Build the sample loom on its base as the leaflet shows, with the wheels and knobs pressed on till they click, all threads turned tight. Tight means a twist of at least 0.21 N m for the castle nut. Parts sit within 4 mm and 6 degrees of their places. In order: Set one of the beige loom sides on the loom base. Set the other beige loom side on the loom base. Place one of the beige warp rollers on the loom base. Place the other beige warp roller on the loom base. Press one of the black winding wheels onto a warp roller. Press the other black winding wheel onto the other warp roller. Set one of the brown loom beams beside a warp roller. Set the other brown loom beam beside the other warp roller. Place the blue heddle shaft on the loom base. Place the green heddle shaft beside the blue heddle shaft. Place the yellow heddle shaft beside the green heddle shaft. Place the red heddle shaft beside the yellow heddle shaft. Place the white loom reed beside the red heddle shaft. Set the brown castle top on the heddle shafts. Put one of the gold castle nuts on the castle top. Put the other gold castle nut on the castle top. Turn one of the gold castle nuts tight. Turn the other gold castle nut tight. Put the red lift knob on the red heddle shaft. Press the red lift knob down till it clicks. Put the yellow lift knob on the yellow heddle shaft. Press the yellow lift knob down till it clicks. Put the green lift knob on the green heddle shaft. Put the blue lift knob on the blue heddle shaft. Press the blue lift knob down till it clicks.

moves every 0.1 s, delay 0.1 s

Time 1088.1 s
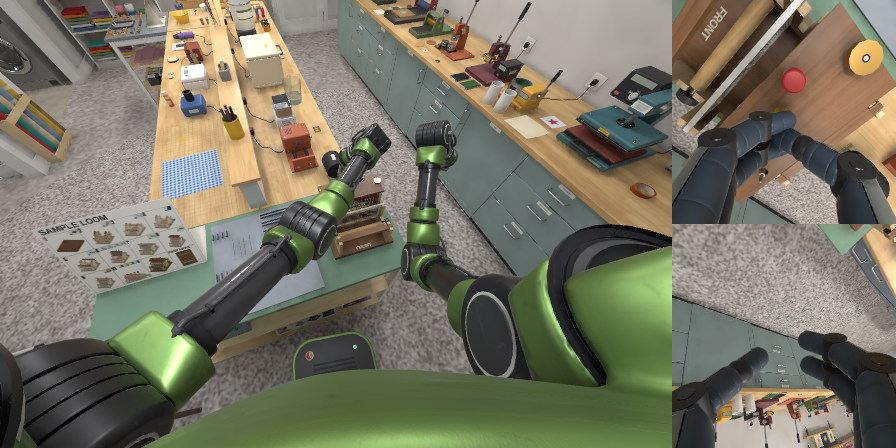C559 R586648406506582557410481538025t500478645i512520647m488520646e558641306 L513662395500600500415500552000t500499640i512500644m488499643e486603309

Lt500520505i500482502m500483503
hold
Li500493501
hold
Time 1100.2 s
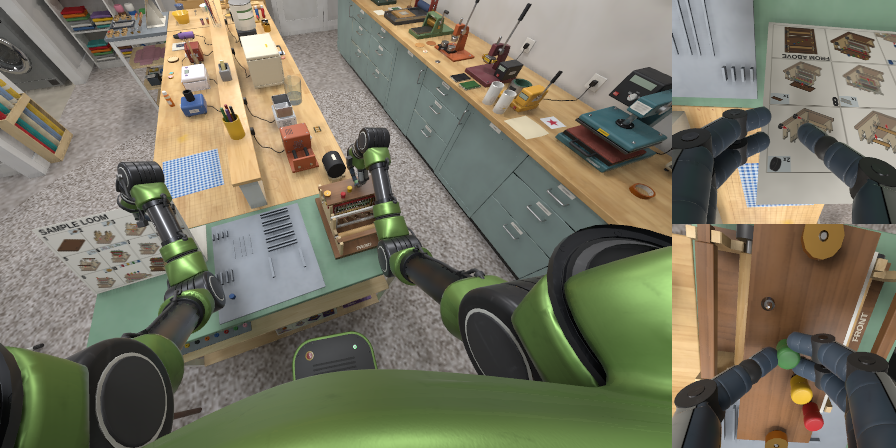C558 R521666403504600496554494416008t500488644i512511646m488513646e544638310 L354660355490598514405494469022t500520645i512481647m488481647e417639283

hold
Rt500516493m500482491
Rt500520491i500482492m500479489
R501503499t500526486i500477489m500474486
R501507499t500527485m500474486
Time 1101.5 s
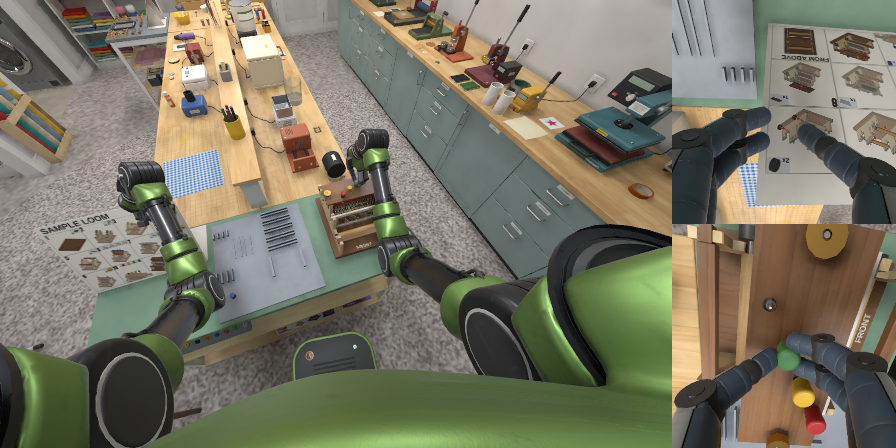C558 R521667405504600497554495416006t500489643i512511645m488513645e544638312 L354661356490598514405494469022t500520645i512481647m488481647e417639284

R502507497
R502501497t500522489i500482492m500482493
R502500498t500508497i500493498m500493498
Rt500499500i500501500m500501500
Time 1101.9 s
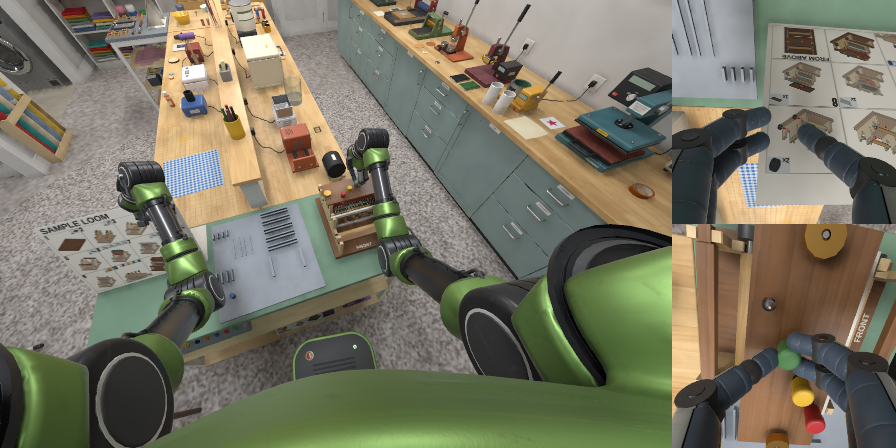C558 R521667405504600496554495416007t500488643i512511645m488513645e544637311 L354661356490598514405494469022t500520645i512481647m488481647e417639284

Rt500498500i500502500m500502500
Rt500497500i500503500m500503500
hold
R501500498i500502500
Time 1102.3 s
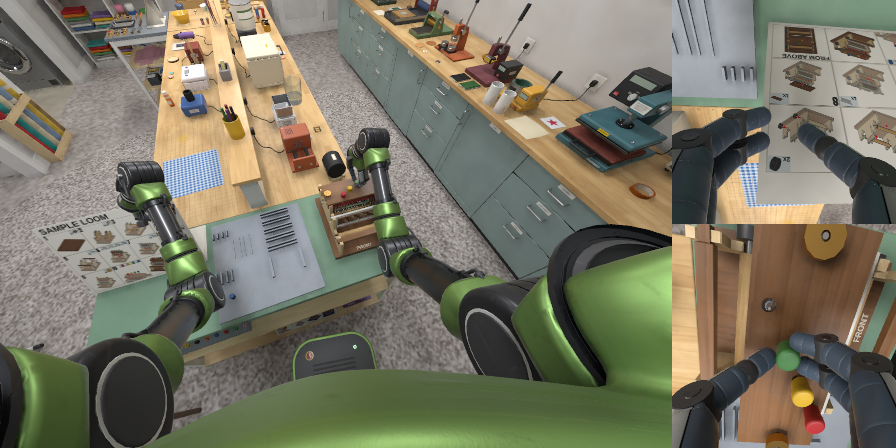C558 R521667404504600496554494416013t500485644i512514646m488517646e544638310 L354660355489598514405494469022t500520645i512481647m488481647e417639283

hold
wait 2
R495489494500498499500t500499500i500501500 L499504484500497500500
R486481489499495498500 L497508468500494500500
R469477478498492497500 L495515447500490499500
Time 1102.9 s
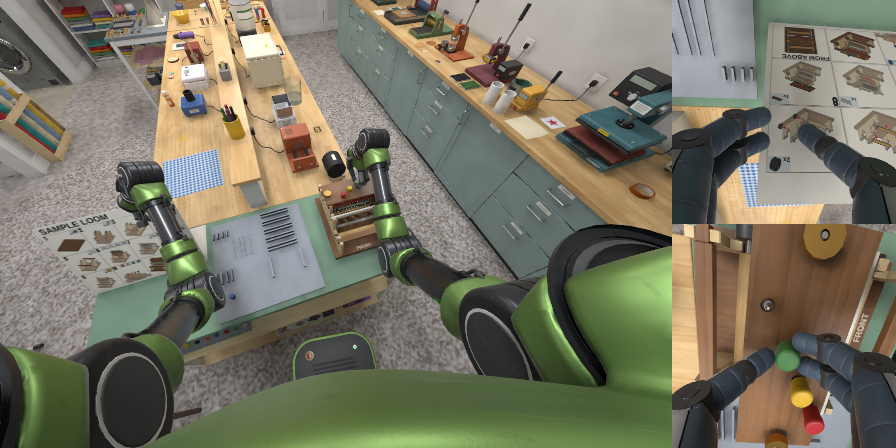C558 R521667403504600496555494416015t500484644i512515646m488517646e544638310 L354661354489598514405494469022t500520645i512481647m488481647e417639283

R453481466497489496500 L493520431500487499500
R439489457497488497500t500498500i500503500m500501500 L493524420500486499500
R432498452497487497500t500497501m500502501 L492526413499485500500
R430507451497487499500t500497501i500503500 L493526411499484500500
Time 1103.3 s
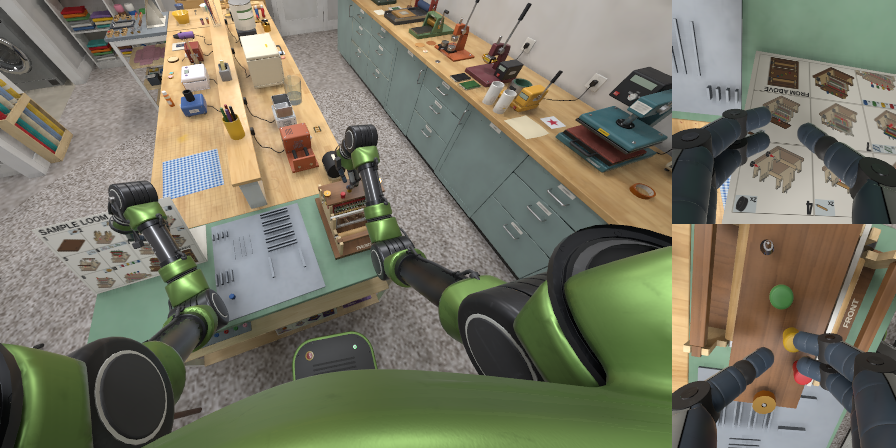C558 R509661395508600494562490422017t500483644i512516646m488518646e538638308 L352666336489599513409495458022t500520645i512481647m488481647e420646271

R430513450497487500500t500497501m500502500 L494526410499484500500
R431518450497488500500i500502501m500501500 L495525412499484500500
R432522449497488500500 L497524416500485501500
R433524448497488500500 L498520428500487501500
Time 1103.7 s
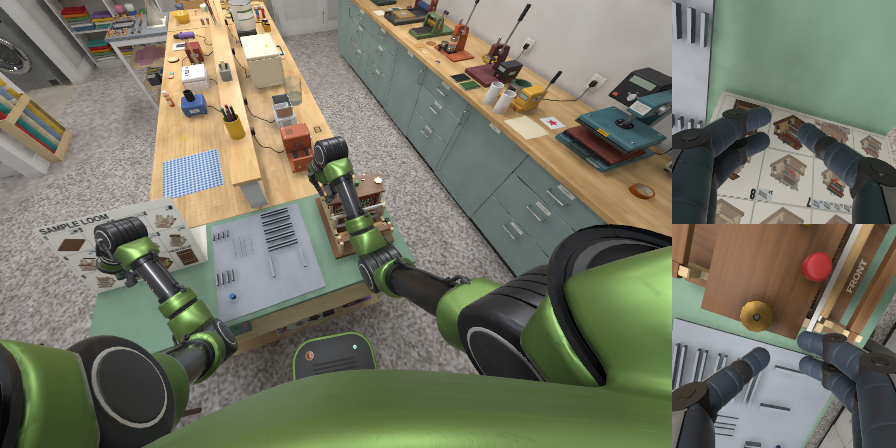C558 R488664381510599493572487432023t500479645i512519646m488520646e531641302 L349674310487599511418495444022t500520645i512481647m488481647e427652256

R434526447498488501500 L499516442499489501500
R435526446498488501500 L499509462
R436527446499487502500 L500505479
R437528445499487502500
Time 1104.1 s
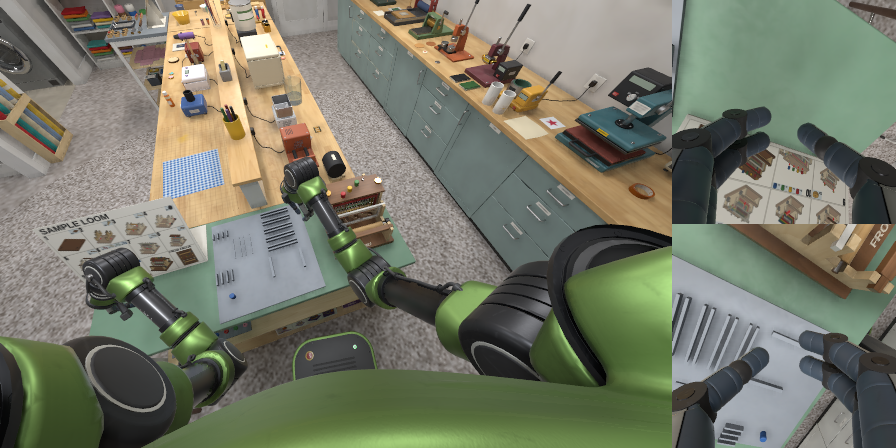C558 R470670367512599492579486440024t500479645i512520647m488520647e524642295 L348680292485598509425495435022t500520645i512481647m488481647e433655246

R438528444499486502500
R438528443500486502500
R439528442500486503500
R440528442501486503500
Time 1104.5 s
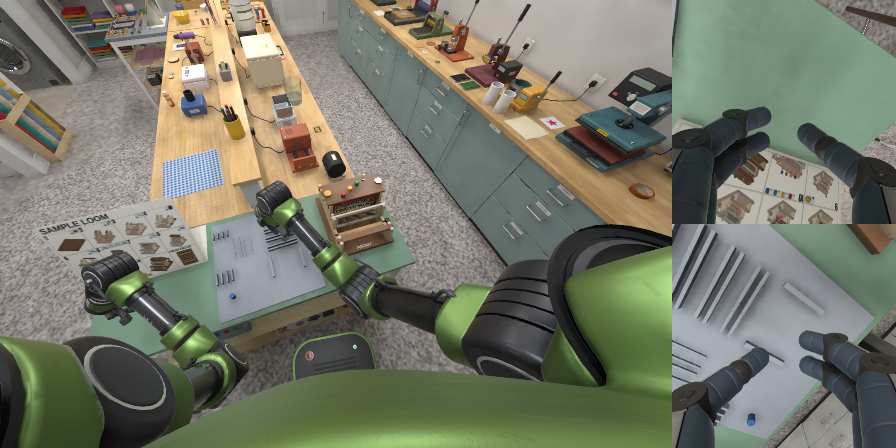C558 R450679351512599492587486452024t500479645i512521647m488520647e519643288 L348681288485599508426494433022t500520645i512481647m488481647e434655245

R440529442501486504500
R441529442501485504500
R441530441501484505500
R442531441501483506500
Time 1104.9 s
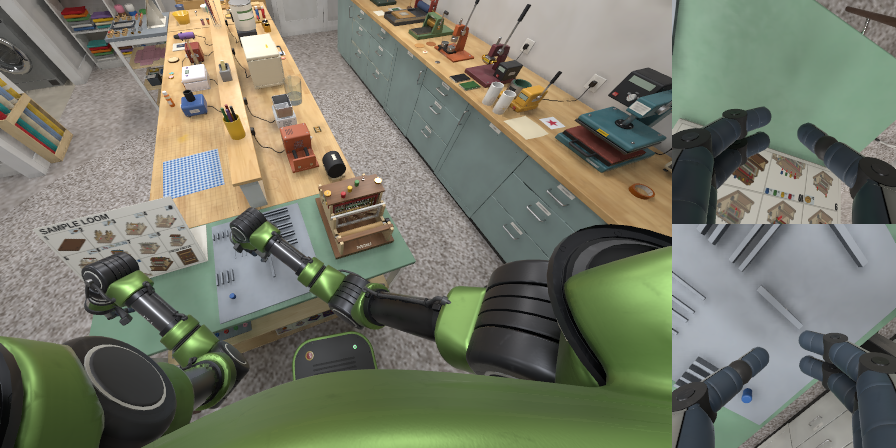C558 R429689332510599495594489468024t500479645i512521647m488520647e512642282 L348681289485599508426494433022t500520645i512481647m488481647e434655245

R443533442501481507500
R448534445501479507500
R454534451502478507500
R466533463502481506500
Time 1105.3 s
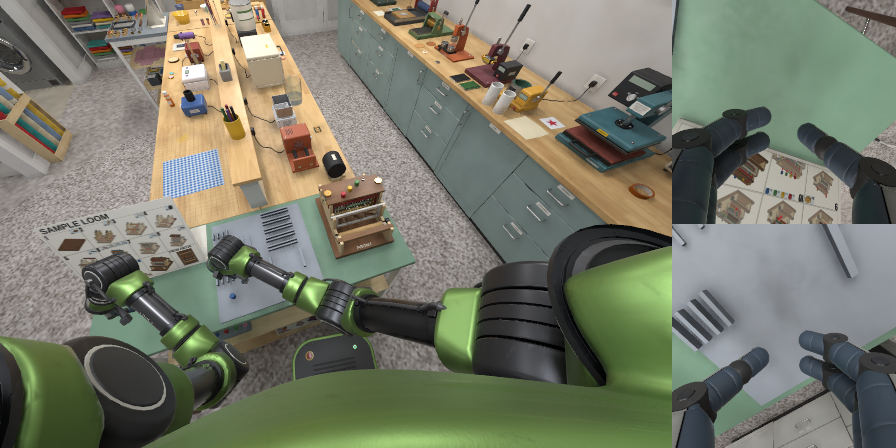C558 R413698316507600497598493484024t500479645i512521647m488520647e505639278 L348681289485599508426494433022t500520645i512481647m488481647e434655245

R477530475502485505500
R488521487
hold
hold
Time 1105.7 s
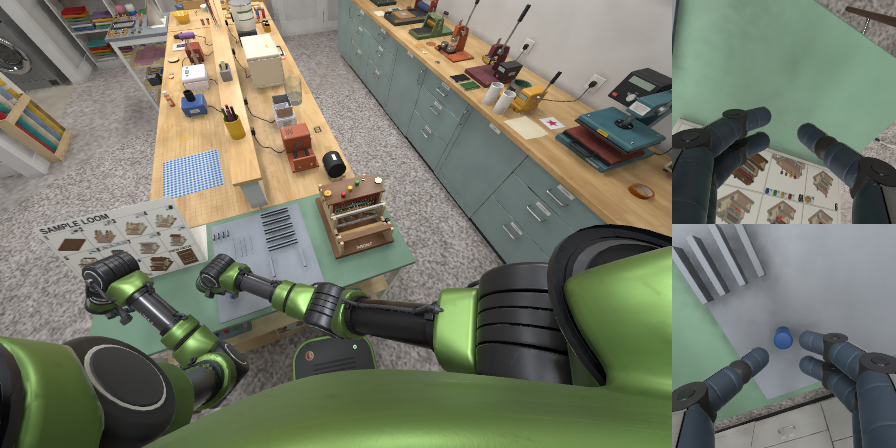C558 R402709305501600500600499504024t500479645i512521647m488520647e499635276 L349681289485599508426494433022t500520645i512481647m488481647e435655246

hold
hold
hold
R501507499500500501500
R501513500
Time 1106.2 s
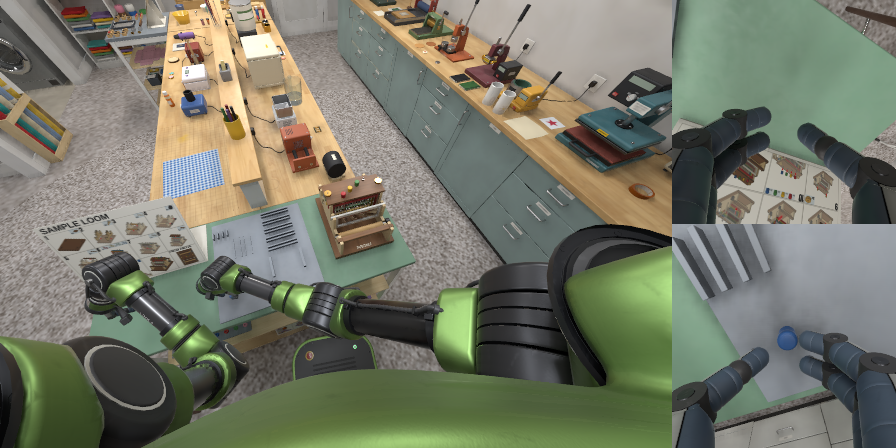C558 R401710304500600500600500505024t500479645i512521647m488520647e498635276 L348681289485599508426494433022t500520645i512481647m488481647e434655246

R501518500
R502518500
R502514499
hold
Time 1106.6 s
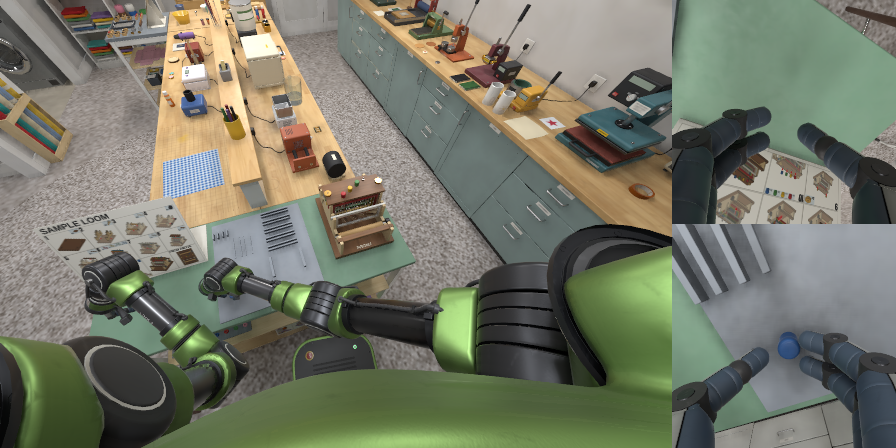C558 R401715304500600500600500505024t500479645i512521647m488520647e497634277 L348681289485599508426494433022t500520645i512481647m488481647e434655246

hold
Rt500503500i500495500m500496500
Rt500504500m500495500
Rt500504500i500494500m500495500
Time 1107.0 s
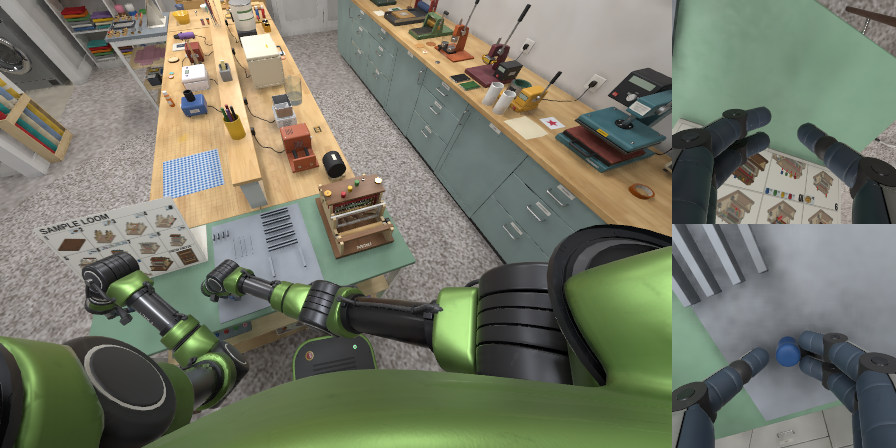C558 R401717304500600500600500505023t500479645i512520647m488519647e496633277 L349681289485599508426494433022t500520645i512481647m488481647e434655246

Rt500504500i500494500m500495500
Rt500504500i500494500m500495500
Rt500502500i500499499m500495500
Rt500501500i500498499m500499500
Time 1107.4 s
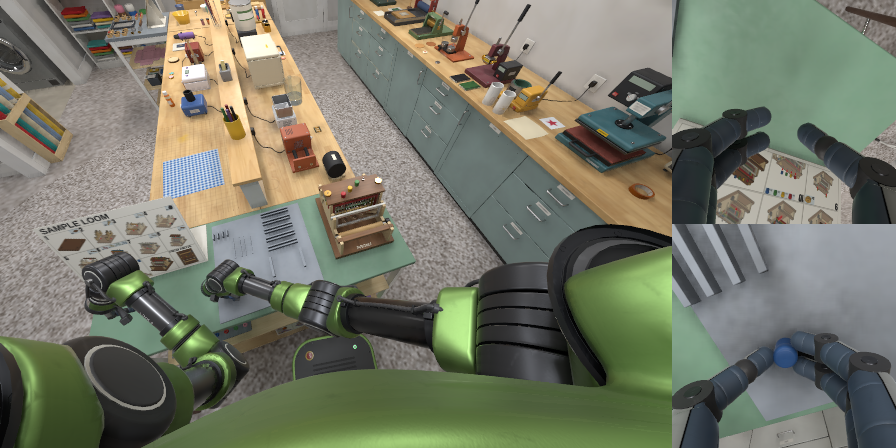C558 R401717304500600500600500505013t500484645i512514647m488513647e496633277 L349681289485599508426494433022t500520645i512481647m488481647e434655246

Rt500508497i500492497m500494498
Rt500516493i500486495m500489495
Rt500515493i500487495
Rm500488495
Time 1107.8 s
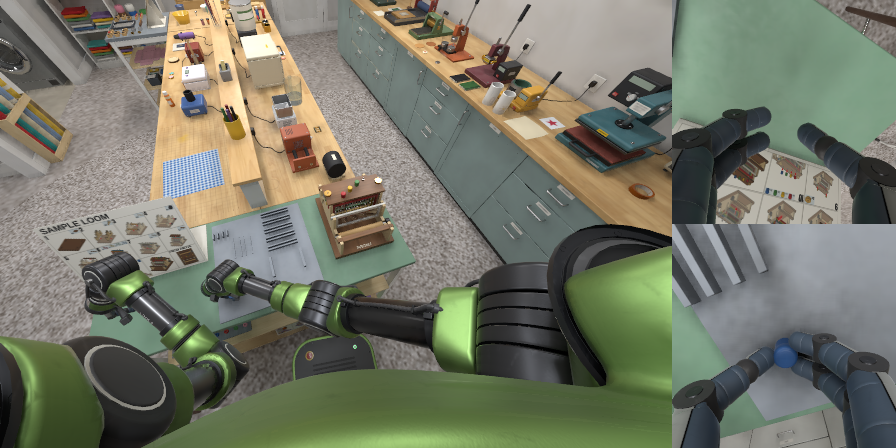C558 R401717304500600500600500505010t500485645i512512647m488512647e496633277 L348681289485599508426494433022t500520645i512481647m488481647e434655246

hold
hold
Rt500513495
R502497500
R504486503500502500500
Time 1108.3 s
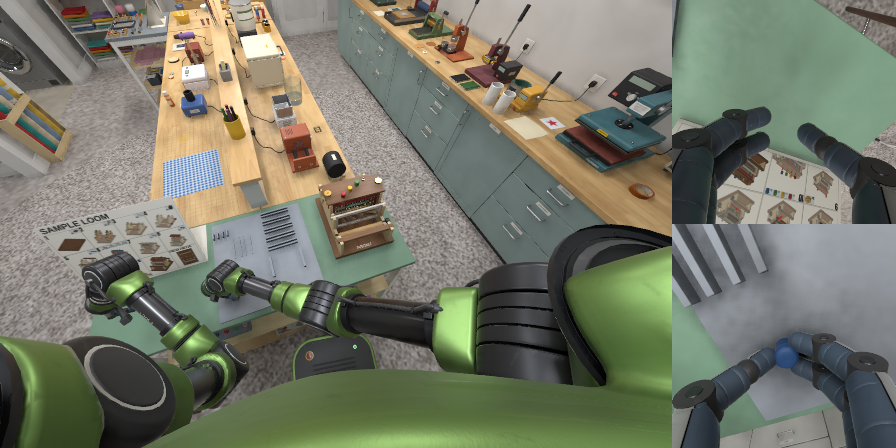C558 R401717304500600500600500505009t500486644i512512647m488512647e496633277 L348681289485599508426494433022t500520645i512481647m488481647e434655246

R508474508499506500500
R520464521499513499500
R533460534499519498500
R545459546499522498500t500515493i500486494m500487494
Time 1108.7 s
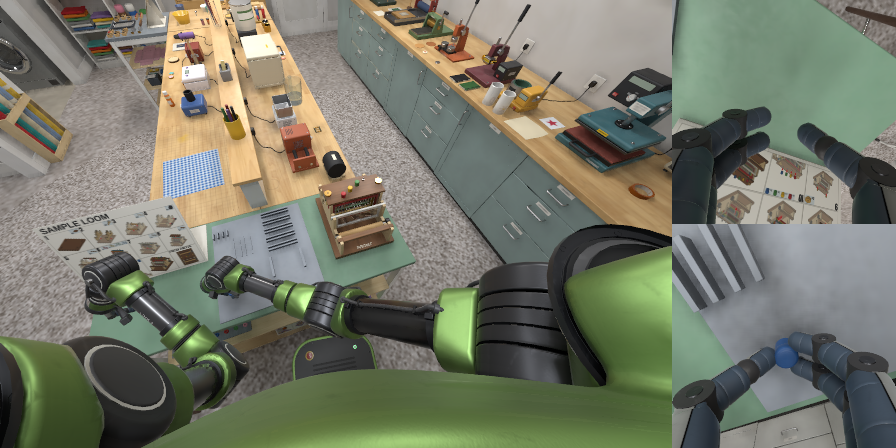C558 R403711307500600499600500500009t500486645i512512646m488512647e500636277 L349681289485599508426494433022t500520645i512481647m488481647e435655246

R552459554499523498500t500517492i500485494m500485493
R556461557500522498500t500519491i500483493m500484492
R558462558500520498500
R559464557500518498500
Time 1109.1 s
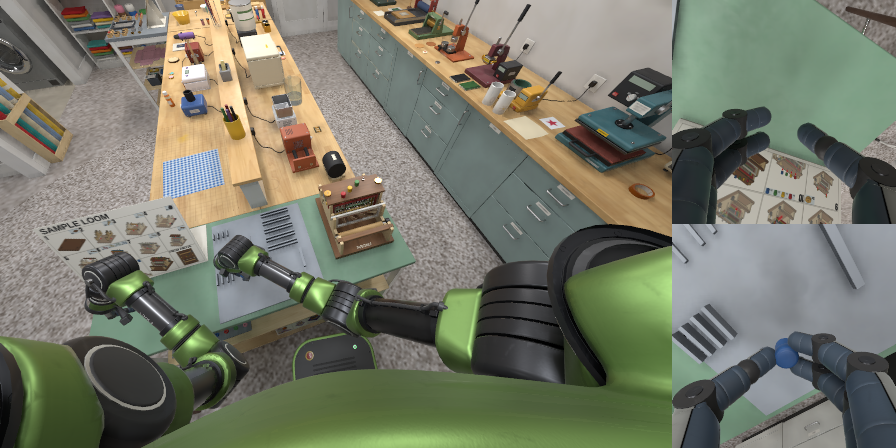C558 R417699322501600498597499478008t500486644i512512646m488511646e510642279 L348681289485599508426494433022t500520645i512481647m488481647e434655246

R560464556500516498500
R561465556500515498500
R562465556500514499500
R563465555500514499500
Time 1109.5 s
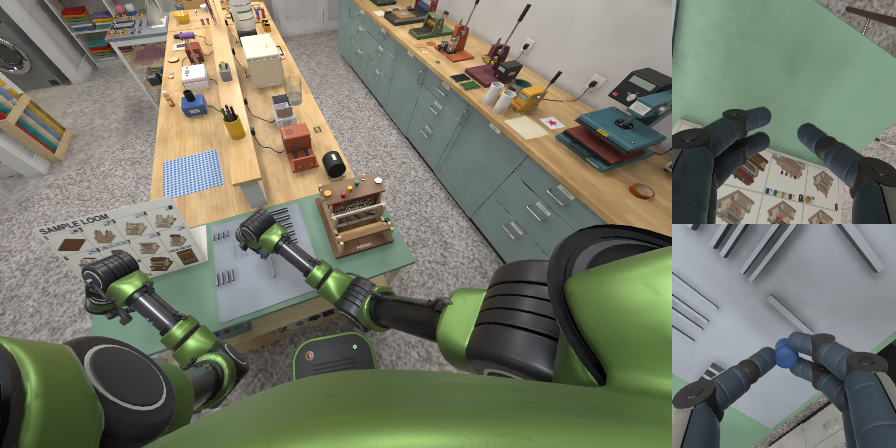C558 R434688339502600498592497460008t500486644i512512647m488511646e518645282 L348681289485599508426494433022t500520645i512481647m488481647e434655245

R564465554501513499500
R565465552501512499500
R566465552501512499500
R567466551500511500500
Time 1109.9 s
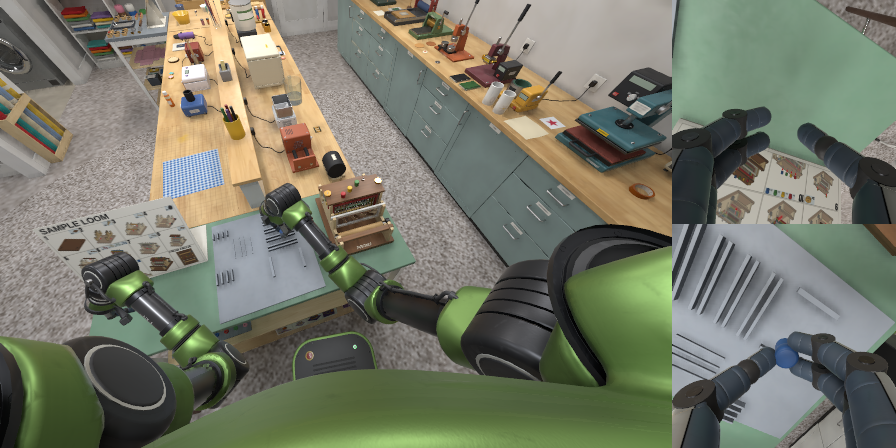C558 R451679354502600498586497449008t500486644i512512647m488511646e524645287 L348681289485599508426494433022t500520645i512481647m488481647e434655245

R567466550500511500500
R568468549500511500500t500516493i500485494m500486494
R569469549501511500500t500512495i500488495m500489495
R571473549501511499500
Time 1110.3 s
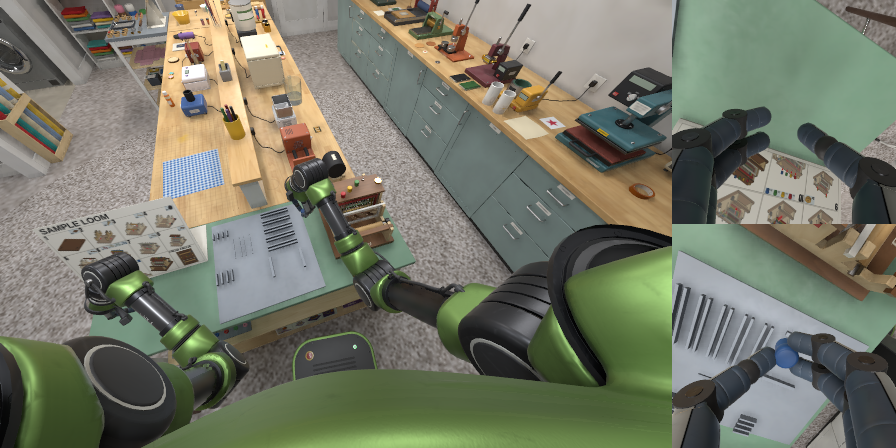C558 R473668372501600498578498438008t500486644i512512647m488511646e529644294 L348681288485599508426494433022t500520645i512481647m488481647e434655245

R572475549501511499500t500513495
R573480549501511499500
R573484550501511500500
R574489549502511500500
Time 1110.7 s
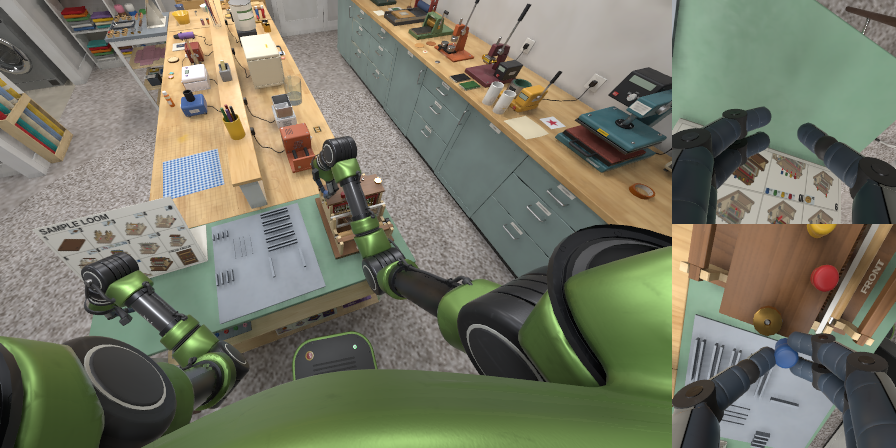C558 R494660387501600498571498429009t500486644i512512647m488511646e535641303 L348681288485599508426494433022t500520645i512481647m488481647e434655245

R574491549502512500500
R570493545502511500500
R563495540502511500500
R547502529501508501500t500514494i500487495m500488495
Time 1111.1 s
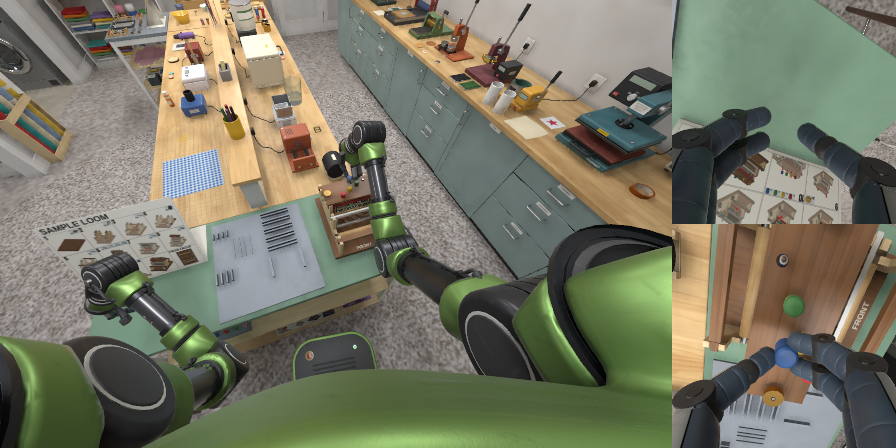C558 R516657402501600499562499421009t500486644i512512647m488511646e542637311 L348681288485599508426494433022t500520645i512481647m488481647e434655245

R531509518501506501500t500513495i500488495m500489496
R517509509
hold
Rm500489495
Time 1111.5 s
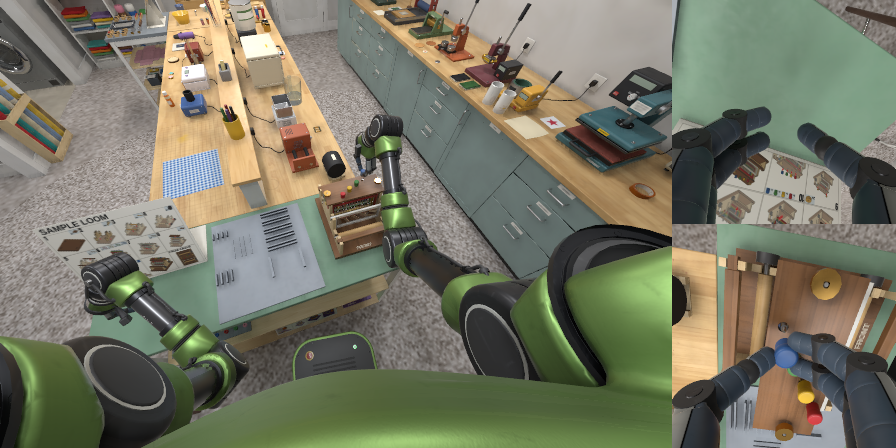C558 R528659410500600500556500417009t500486644i512512647m488511646e547634315 L348681288485599508426494433022t500520645i512481647m488481647e434655245

hold
hold
R500508500497500498500
R500516501495500497500
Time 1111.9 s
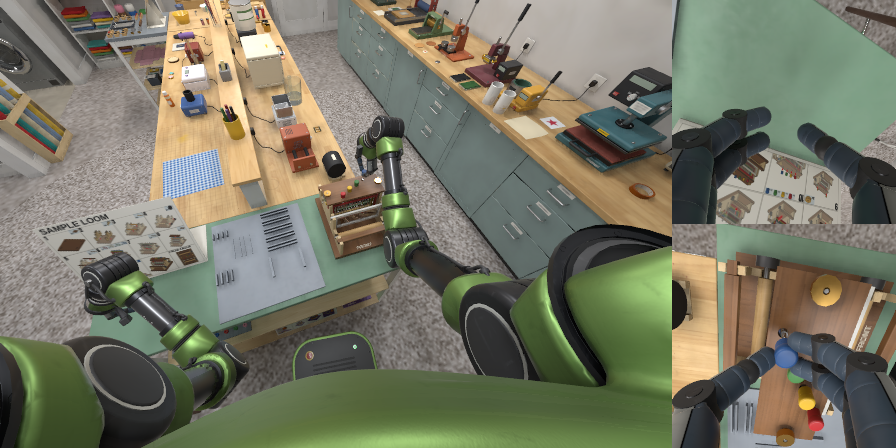C558 R528659411500600500555500417009t500486645i512512647m488511646e547634315 L348681288485599508426494433022t500520645i512481647m488481647e434655245

R500520501495500497500
R500518500
R500512500
hold
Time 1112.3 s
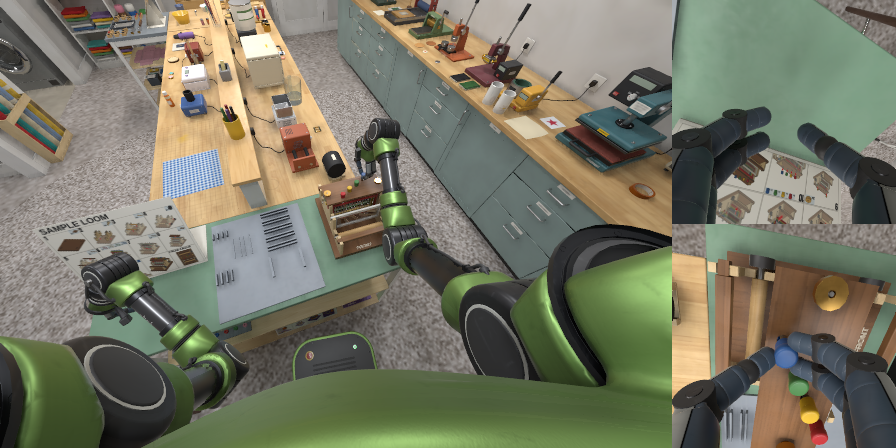C558 R528665411502600495555495417009t500486645i512512647m488511646e546633316 L348681288485599508426494433022t500520645i512481647m488481647e434655245

R501502499
hold
hold
hold
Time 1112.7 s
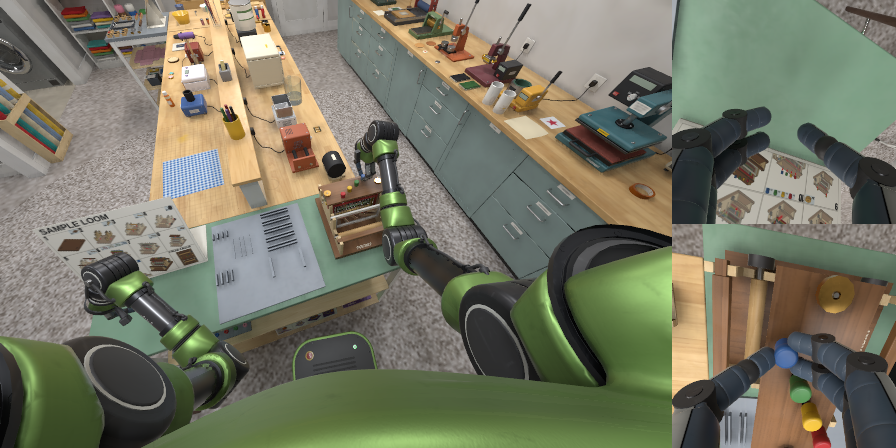C558 R528666411503600495555495417009t500486645i512512647m488511646e546633316 L348681288485599508426494433022t500520645i512481647m488481647e434655245

R501503499t500519491i500483493m500484493
R501507499t500521490i500482492m500483492
R501511499
R501514498t500523488i500479490m500480490
R501514498t500526486i500477489m500478489 L501499500
